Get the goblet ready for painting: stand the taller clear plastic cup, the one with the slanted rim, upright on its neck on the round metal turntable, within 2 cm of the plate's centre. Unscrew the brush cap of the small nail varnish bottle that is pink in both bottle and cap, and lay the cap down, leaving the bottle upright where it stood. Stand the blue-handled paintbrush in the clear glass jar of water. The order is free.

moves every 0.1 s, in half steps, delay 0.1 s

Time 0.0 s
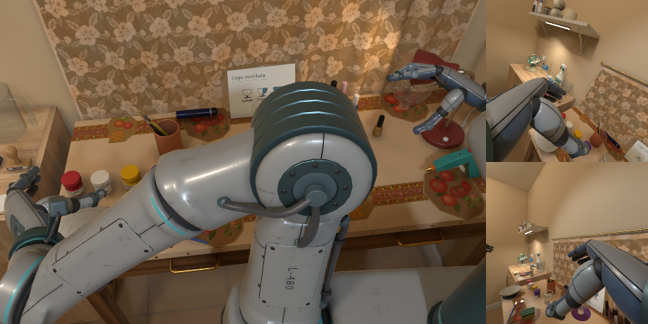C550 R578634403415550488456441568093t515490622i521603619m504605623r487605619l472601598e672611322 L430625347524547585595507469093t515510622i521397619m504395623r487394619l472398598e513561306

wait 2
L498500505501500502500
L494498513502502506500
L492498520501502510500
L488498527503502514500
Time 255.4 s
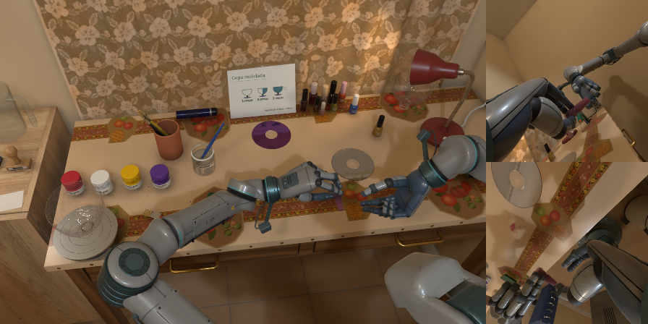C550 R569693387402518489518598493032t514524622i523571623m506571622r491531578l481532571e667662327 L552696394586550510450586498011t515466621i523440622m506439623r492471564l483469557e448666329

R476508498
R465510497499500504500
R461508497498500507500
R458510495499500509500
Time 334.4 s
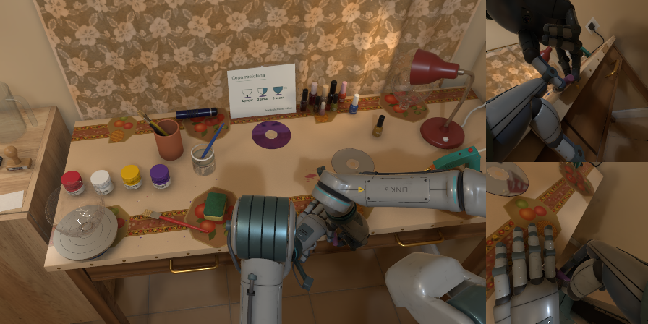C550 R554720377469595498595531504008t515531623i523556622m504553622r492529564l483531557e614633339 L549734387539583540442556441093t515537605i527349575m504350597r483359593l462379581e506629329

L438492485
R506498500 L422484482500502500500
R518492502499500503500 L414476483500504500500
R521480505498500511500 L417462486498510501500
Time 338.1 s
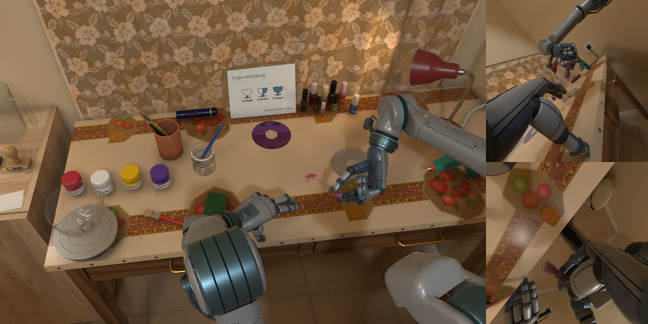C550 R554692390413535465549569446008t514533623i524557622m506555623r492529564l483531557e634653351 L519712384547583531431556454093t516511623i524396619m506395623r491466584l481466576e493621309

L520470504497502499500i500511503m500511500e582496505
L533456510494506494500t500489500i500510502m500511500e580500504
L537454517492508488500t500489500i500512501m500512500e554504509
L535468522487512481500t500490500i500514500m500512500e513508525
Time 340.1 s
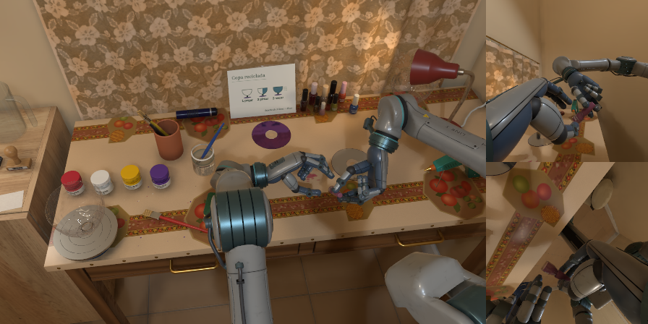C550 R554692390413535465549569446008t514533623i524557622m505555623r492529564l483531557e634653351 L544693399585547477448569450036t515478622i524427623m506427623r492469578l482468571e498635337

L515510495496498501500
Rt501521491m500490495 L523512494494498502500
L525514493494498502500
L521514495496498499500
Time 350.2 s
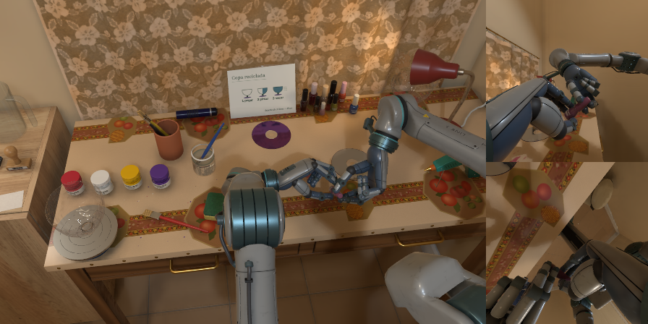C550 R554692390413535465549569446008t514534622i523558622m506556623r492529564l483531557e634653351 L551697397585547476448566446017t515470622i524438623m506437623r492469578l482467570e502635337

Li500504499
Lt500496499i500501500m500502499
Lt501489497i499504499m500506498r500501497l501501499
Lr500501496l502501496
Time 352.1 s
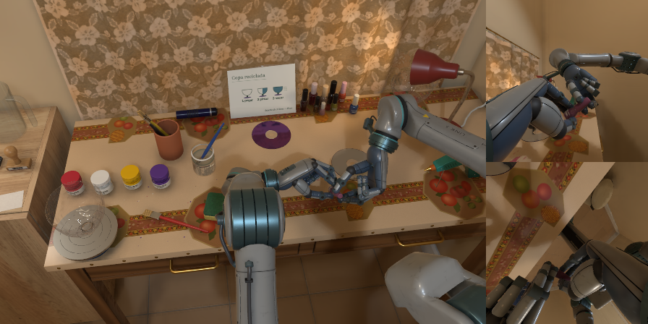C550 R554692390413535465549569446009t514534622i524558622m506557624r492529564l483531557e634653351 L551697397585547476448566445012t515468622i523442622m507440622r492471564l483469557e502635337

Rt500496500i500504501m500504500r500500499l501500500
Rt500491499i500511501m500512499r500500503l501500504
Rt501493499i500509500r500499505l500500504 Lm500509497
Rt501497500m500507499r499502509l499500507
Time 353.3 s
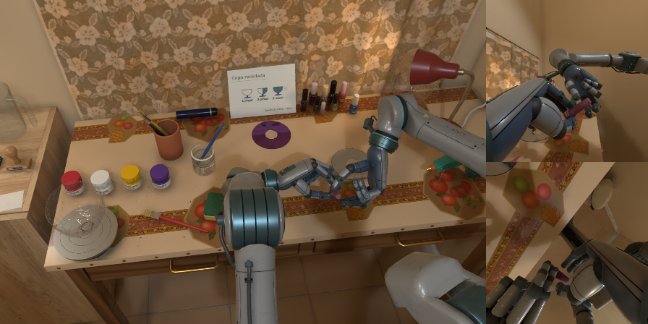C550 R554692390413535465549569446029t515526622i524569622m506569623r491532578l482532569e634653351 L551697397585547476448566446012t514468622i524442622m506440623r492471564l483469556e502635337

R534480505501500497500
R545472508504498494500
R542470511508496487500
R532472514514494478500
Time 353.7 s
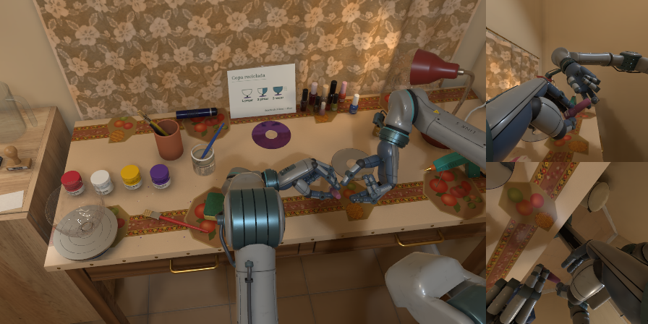C550 R561688391414537465550569447029t515526622i524569622m506569623r491532578l482532570e636651349 L551697397585547476448566446012t514468622i524442622m506440623r492471564l483469556e502635337

R522478514516492473500 L501498502497496499500
R515480514517492471500 L503496503492492494500
R515480514517490471500 L508494504486486490500
R515480514517492471500 L510496503483480487500
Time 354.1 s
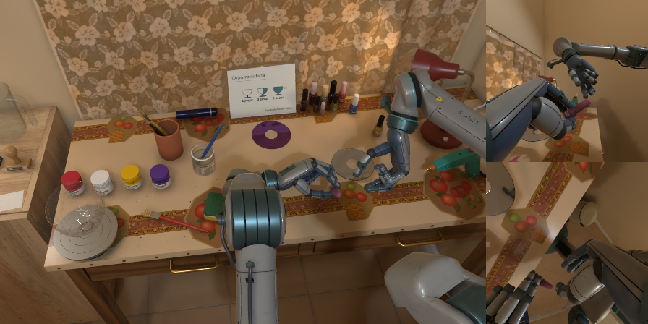C550 R567683394424556467565563458029t515526622i524569622m506569623r491532578l482532570e630645347 L551697397587544477451565442012t515468622i524442622m506440623r492471564l483469556e503635337

R515482514517492471500 L510496505481476488500
R515482512517492471500 L510498505478476486500t504483494m500510495
R513482513516492471500 L512498504478476484500
R509484514516492473500 L512498504478476486500
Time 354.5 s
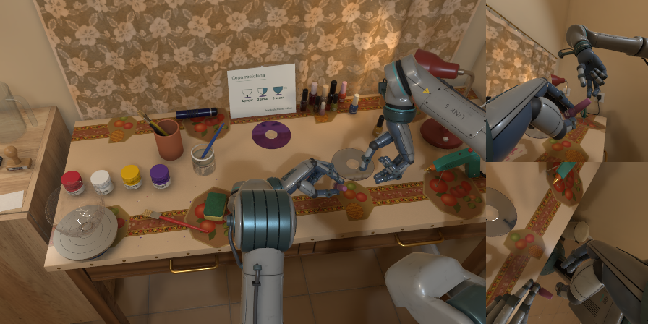C550 R571680397440575471580552470029t515526622i524569622m506569623r491532578l482532570e621638344 L554695399594533486468560426012t515468622i524442622m506440623r492471564l483469556e507633335

R502488512518492473500 L511500507478476486500
R498490511517492471500 L512500504478476486500
R491492511517492471500 L512500504478476486500
R485496512518492473500 L512502504478476486500e501490485
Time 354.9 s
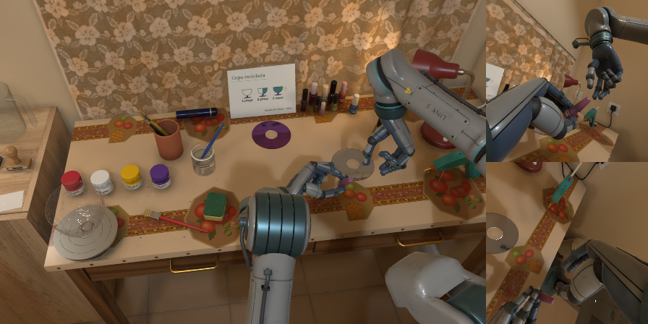C550 R573677401459589478591537481029t515526622i524569622m506569623r491532578l482532570e612634341 L556695401598521499489548413012t516468622i524442622m507441622r492471564l483469556e512631332

R478498510518492473500 L512504504478476486500t501482493m499508496e489490487
R474500509517492471500 L512504504478476484500
R472502510518492473500 L512504504478476486500
R474502509516492473500 L514506504478476486500
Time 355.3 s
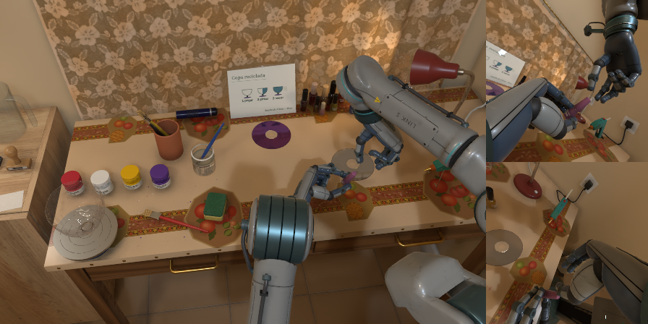C550 R569677403480597489598519491029t515526622i524569622m506569623r491532578l482532570e601633339 L559695402598511514510533406012t516468622i524442622m507440622r492471564l483469556e512629329

R477502508515494476500 L515506506480476486500e502494487
R481502507511496482500 L513506506480476486500e483494493
R487502505507496489500 L512508504478476486500e479494495
L514508504478476486500
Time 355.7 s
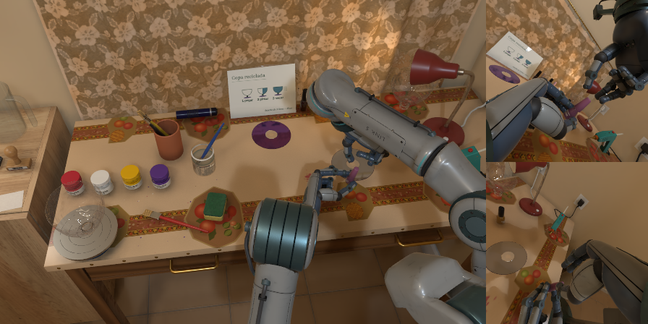C550 R565678405498600499600502496029t515526622i524569622m506569623r491532578l482532570e592634337 L562696404595505531530516406012t516468622i524442622m507440622r492471564l483469556e512628326

L514508504481480488500
L511508502484484491500
L505506502490490495500
hold
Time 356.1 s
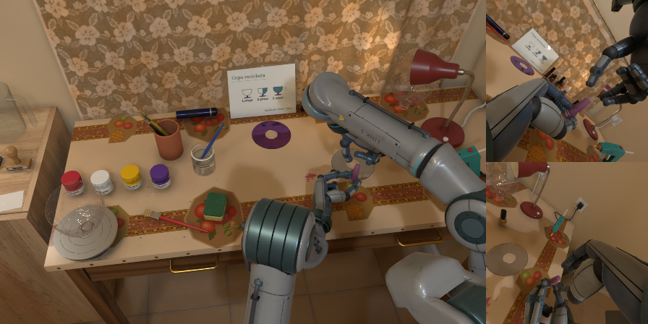C550 R564678406500600500600500497029t515526622i524569622m506569623r491532578l482532570e591634337 L564698405590502544544499410012t516468622i524442622m507440622r492471564l483469556e511627325

L500500500
L500500500
hold
Rt500499500i500502501
Rt500492502i499510501m499492496
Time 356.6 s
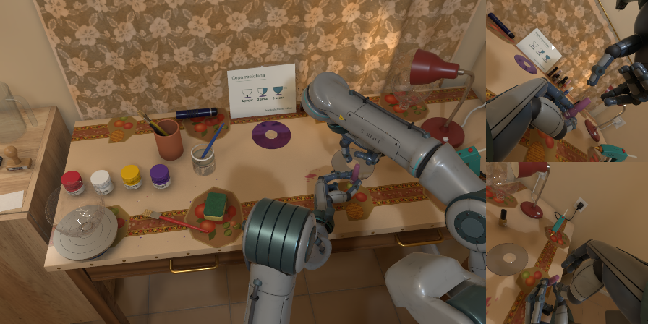C550 R564678406500600500600500497029t515526622i524569623m506569623r491532578l482532570e591634337 L564699405589502546546497411012t516468622i524442622m507440622r492471564l483469556e512627325

Rt500479502i496522499m499480486
Rt500471500i494528496m499476477
Rt500473498i493523495m500479475
Ri498513497m500489481
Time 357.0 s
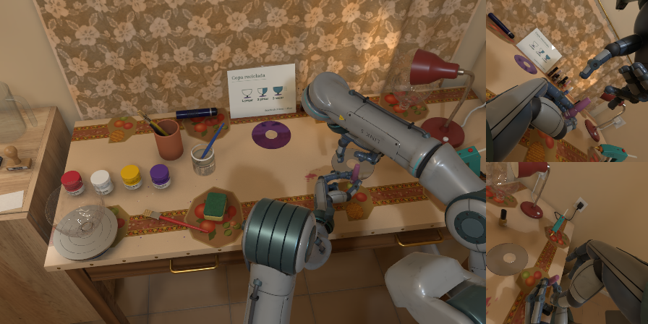C550 R564678406500600500600500497054t515501624i519595621m505546605r491532578l482532570e591634337 L564699405589502546546497411012t516468622i524442622m507440622r492471564l483469556e512627325

Ri498505499m501494488
Rm501496493
hold
R500506500t500512500i499489503m500499498
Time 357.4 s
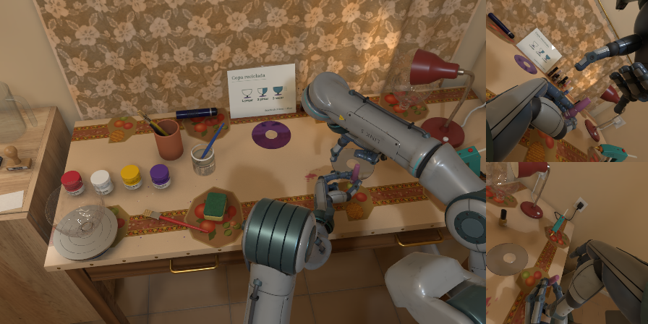C550 R564678406500600500600500497065t515490622i516603619m506537588r491532578l482532570e591634337 L564699405589502546546497411012t516468622i524442622m507440622r492471564l483469556e512627325

R500514500
R499520503t500511500i499489503
R499524503t500511500i499489502
R498522501498500501500t500511500i500489501
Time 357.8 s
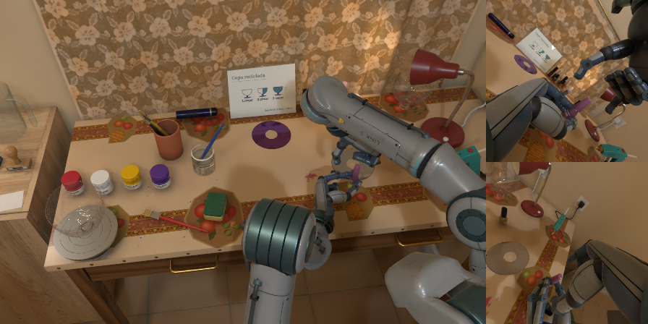C550 R564680406500600500600500497048t515502622i515593622m506536587r491532578l482532570e592634338 L564699405589502546546497411012t516468622i524442622m507440622r492471564l483469556e512627325

R500518500t500509500i500488501
R500518500t500506500i500487500
R500518500t500505500i500487500
R500514500t500505500i500495500
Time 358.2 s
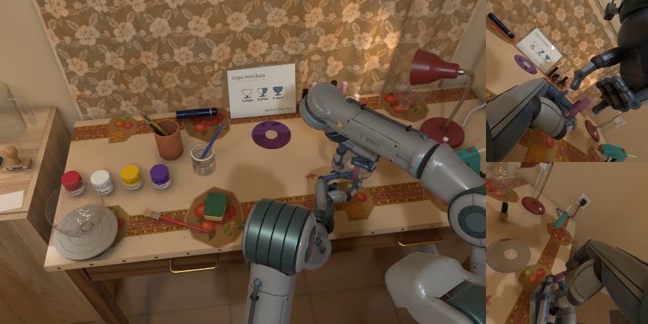C550 R564685406500600499600500497027t515514622i515575623m506536587r491532578l482532570e594636340 L564699405589502546546497411012t516468622i524442622m507440622r492471564l483469556e512627325

R500506500t500506500i500496500
Rt500508500
Rt500508500
Rt500501499i500495499m500500499
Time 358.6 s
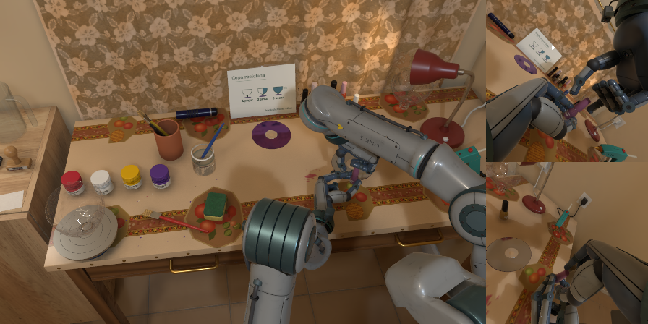C550 R564687406500600499600500497016t515522622i515570623m506536587r491532578l482532570e594636341 L564699405589502546546497411012t516468622i524442622m507440622r492471564l483469556e512627325

Rt501506498i501490499m500499497r500499497l501500498
Rt500504499i500497500m500500499r500499500l500500501
R502500499t501510498i501494499m500499498r500499497l501500499
Rt500499501i500506501m500500502r500500501l500501502
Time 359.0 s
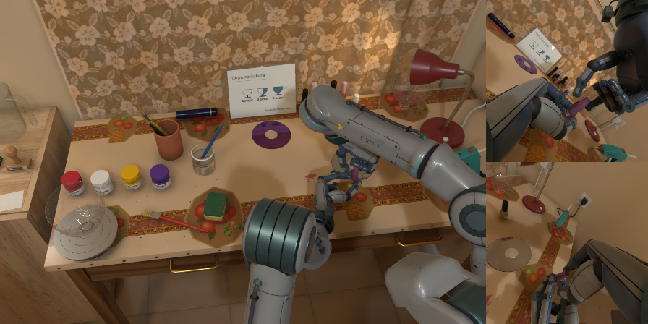C550 R564687406500600499600500497007t515528621i516564622m506536585r491531578l482532569e594636341 L564699405589502546546497411012t516468622i524442622m507440622r492471564l483469556e512627325

Ri499506501
Ri499507501
hold
Ri500501500 Lt501482493i499507498
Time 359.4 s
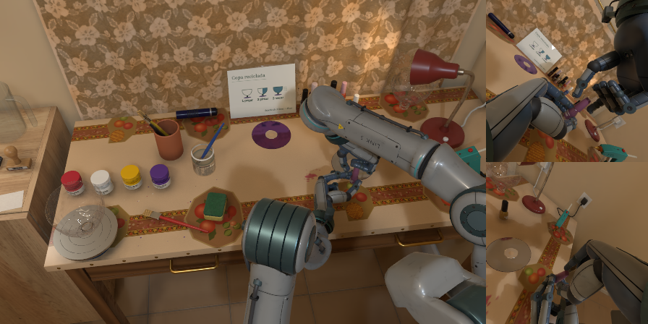C550 R564687406500600499600500497011t515526622i515569623m506536587r491531578l482533570e595636341 L564699405589502546546497411012t516468622i524442622m507440622r492471564l483469556e512627325

Rt500506500i501493499
Rt500506500
Ri500496500
Rt500504500i499500500
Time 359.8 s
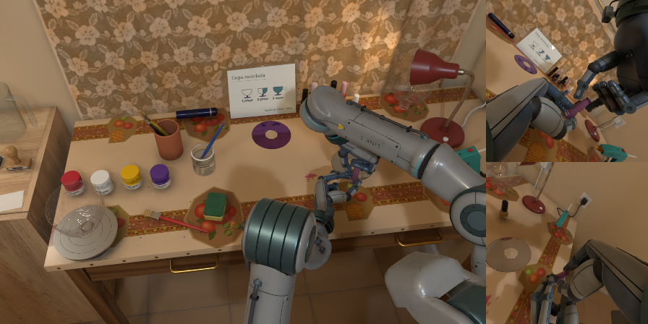C550 R564687406500600499600500497005t515530622i516564622m506536587r491531579l482533570e595636341 L564699405589502546546497411012t515467622i524442622m507440622r492471564l483469556e512627325

Rt500504500i499500500
Rt500504500i501497500
Rt500504500i501495499
Rt500504500
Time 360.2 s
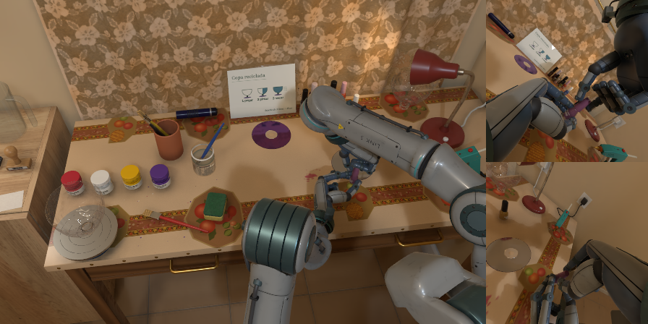C550 R564687406500600499600500497000t515535622i516563622m506536587r491531579l482533570e595636341 L564699405589502546546497411012t515467622i524442622m507440622r492471564l483469556e512627325

Rt500504500i500501500
Rt500503499i500498500m500500499r500500499l501500500
Rt500506497i501492499m500499497r500499496l501499497
Rt501509496i502486497m501498496l502499496
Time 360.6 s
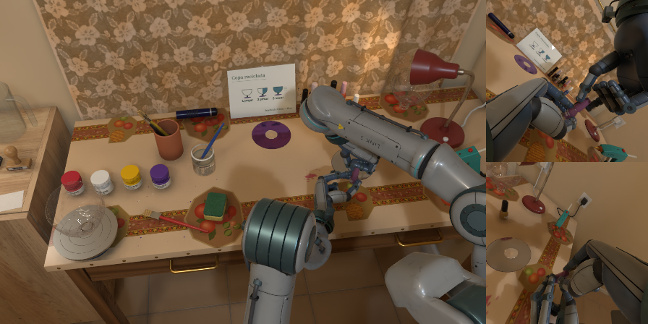C550 R564687406500600499600500497000t515538622i516563622m506536587r491531578l482532570e595636341 L564699405589502546546497411012t515467622i524442622m507440622r492471564l483469556e512627325

Rt501509496i502488497m501498496r500499496l502499496
Rt501513495i502488497m500498496r500499496l502499496
Ri501489497m500498496r500499496l501499496
Rm500499496r500499496l501499496
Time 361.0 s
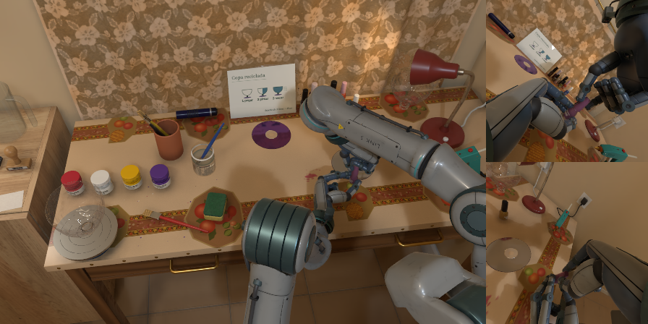C550 R564687406500600499600500497000t515537622i517560622m507534582r492530574l483531564e595636341 L564699405589502546546497411012t515467622i524442622m507440622r492471564l483469556e512627325

Rm500499496r500499496l501499496 Lt503483494i498508498
R500500500500492500500m500499496r500499496
R500500500500476500500m500499496r500499496l500500498
R500500500500456500500m500499496r500499496
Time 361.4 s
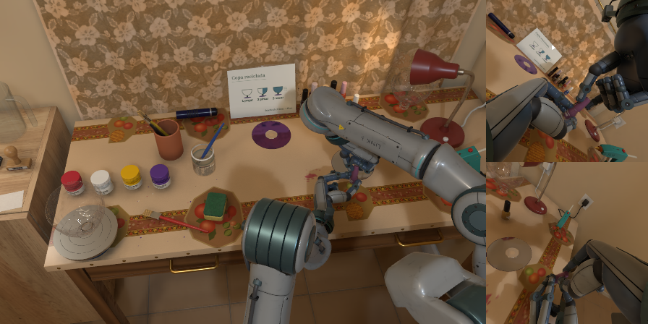C550 R564687406500600499600500502000t515537622i516560622m507532577r492529569l484530560e595636341 L564699405589502546546497411012t516468622i524442622m507440622r492471564l483469556e512627325

R502500499500438500500m500499496r500500496l500501499e554478484
R501500497500428500500
R499500498501424502500m500500497r500500497l500501499
R500500500501432502500
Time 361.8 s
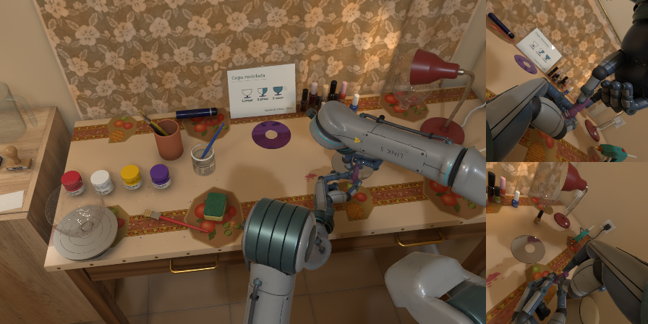C550 R564687406501600499588500548000t515537622i516560622m507531573r492528566l483531558e606632338 L564699405589502546546497411012t516468622i524442622m507440622r492471564l483469556e512627325

R502500499501446502500
R499500498500468500500m500501498r500501498
R500500500500486500500
hold
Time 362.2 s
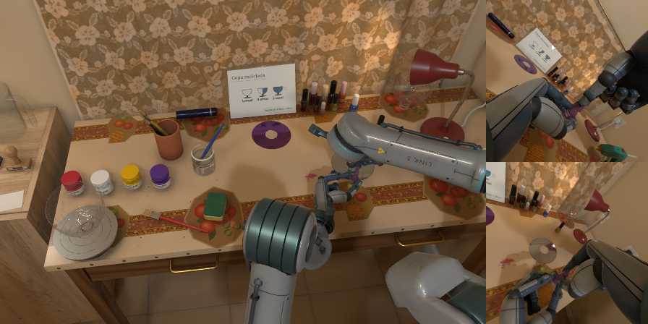C550 R564686406501600499566500575000t515537622i516560622m507532570r492528565l483531557e618631336 L564699405589502546546497411012t516468622i524443622m507440622r492471564l483469556e512627325

R500500500
Lt501482493
R500500500500492500500
R500500500500476500500
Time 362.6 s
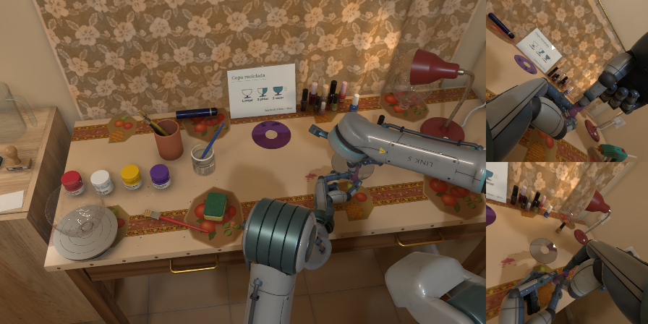C550 R564686406500600499566500575000t515537622i516560622m507532570r492529564l483531557e619631336 L564699405589502546546497411012t516468622i524443622m507440622r492471564l483469556e512627325

R500500500499454503500
R502500499499434503500
R502500499501424502500
R502500499501420502500
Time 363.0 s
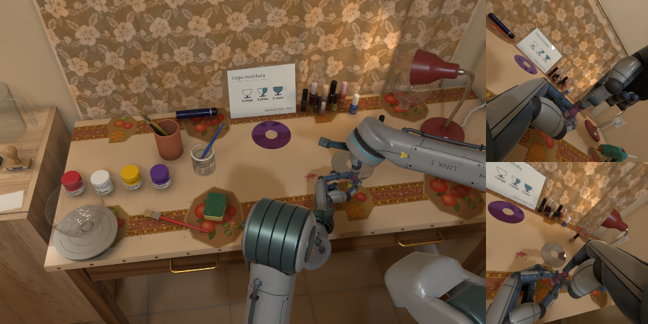C550 R564686406500600499532501595000t515537622i516560622m507532570r492529564l483531557e629634336 L564699405589502546546497411012t515468622i524443622m507440622r492471564l483469556e512627325

R500500500501420502500
R501500502501420502500
R503500501499430503500
R503500501499446503500
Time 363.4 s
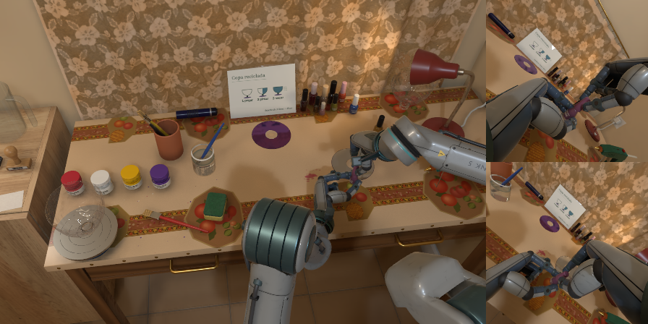C550 R565686406501600499472501596000t515537622i516560622m507532570r492529564l483531557e645643336 L564699405589502546546497411011t515468622i524443622m507440622r492471564l483469556e512627325

R501500502501466502500
R500500500500486500500
R500500500500496500500
hold
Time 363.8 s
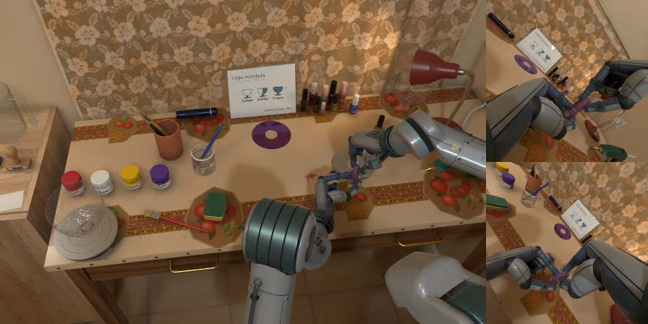C550 R565686406500600499453501588000t515537622i516560622m507532570r492529564l483531557e650648337 L564699405589502546546497411011t515468622i524443622m507440622r492471564l483469556e512627325

R500500500
Rt501507498i501495499
Rt501500500i500499500r500500499
Rt500498500i500502500r500500499
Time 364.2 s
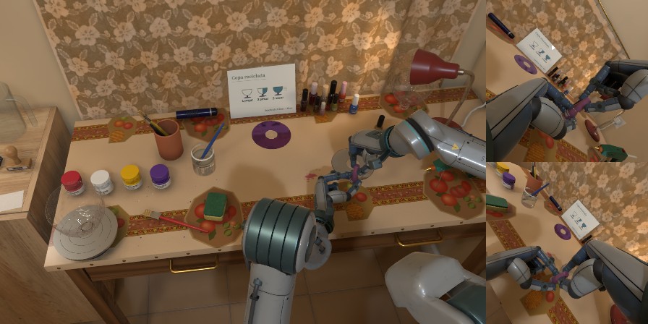C550 R565686406500600499452501588000t515537622i516560622m507532570r492529564l483531557e650648337 L564699405589502546546497411011t515468622i524443622m507440622r492471564l483469556e512627325

Rt500496500i500504501r499500500
Rt500491500i499508501m500500503r500500503l500500502
Rm500499507r500501507l500499506 Lt503482493m498508497
Rt500495500m500502508r500501505l500500506
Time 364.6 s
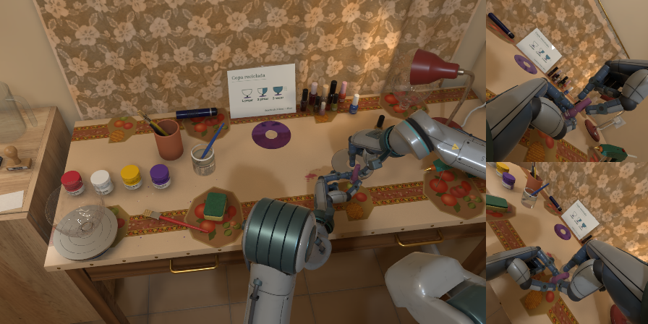C550 R565686406500600499452501588004t515530622i516566623m507532571r492529566l483531558e650648337 L564699405589502546546497411011t515468622i524443622m507440622r492471564l483469556e512627325

Ri500501500m500501506l500501509
Rm500503510r499501503
Rr499501503l500501505
Rm499502506r499501503l500501504
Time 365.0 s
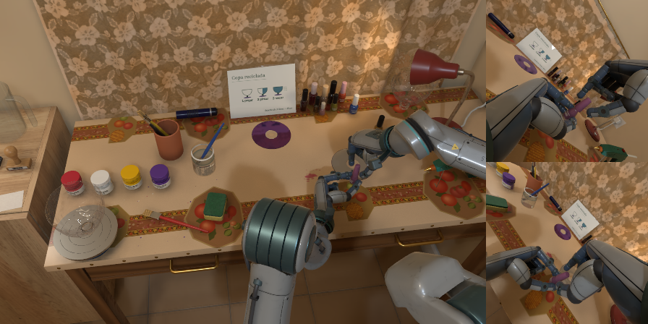C550 R565686406500600499452501588009t515527622i515568623m507534583r492530573l482531566e650648337 L564699405589502546546497411011t515468622i524443622m505440622r492471564l483469556e512627325

Rr500501503
R500500500500510500500m500501501
R500500500500526500500r500500502l500501502
R497500499500546500500
